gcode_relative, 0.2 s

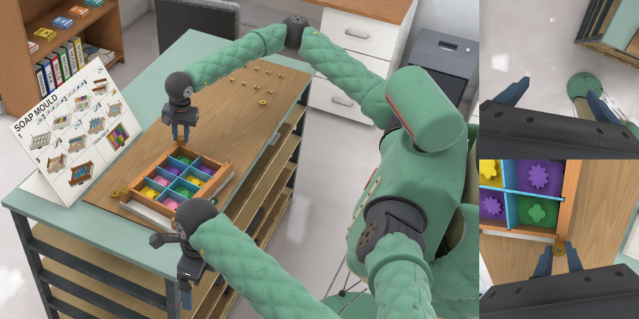R 775 -110 85, 0 0 -100, 99 15 0, 25. L 467 510 263, 0 0 -100, 0 -100 0, 110. Base. Camera 202 1159 1289, 20 -70 -68, -95 -32 5

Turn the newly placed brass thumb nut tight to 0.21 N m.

T1 G91 G1 X0.0 Y0.0 Z0.0 A0.0 B0.0 C-12.8 S40.0
